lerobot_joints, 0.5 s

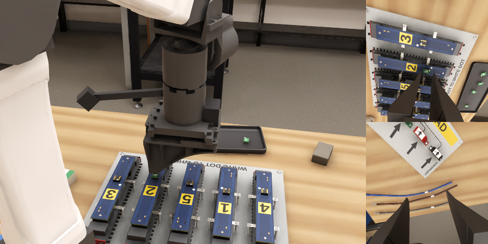R joints 0 26 73 82 89 1, 399 -294 119, -2 2 -100, 2 100 2, 75. L joints 25 -3 118 63 91 -64, 297 236 72, 3 0 -100, 100 2 3, 23. Camera -162 121 436, 84 13 -53, 17 -99 1
{"right_j1.pos": 0.3, "right_j2.pos": 26.0, "right_j3.pos": 73.3, "right_j4.pos": 81.8, "right_j5.pos": 88.9, "right_j6.pos": 1.4, "right_grip.pos": 100, "left_j1.pos": 24.8, "left_j2.pos": -2.7, "left_j3.pos": 118.4, "left_j4.pos": 62.8, "left_j5.pos": 90.6, "left_j6.pos": -64.2, "left_grip.pos": 31}

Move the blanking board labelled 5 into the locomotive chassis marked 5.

{"right_j1.pos": 0.3, "right_j2.pos": 26.0, "right_j3.pos": 73.3, "right_j4.pos": 81.8, "right_j5.pos": 88.9, "right_j6.pos": 1.4, "right_grip.pos": 100, "left_j1.pos": 24.8, "left_j2.pos": -1.1, "left_j3.pos": 119.9, "left_j4.pos": 60.9, "left_j5.pos": 90.3, "left_j6.pos": -64.9, "left_grip.pos": 31}
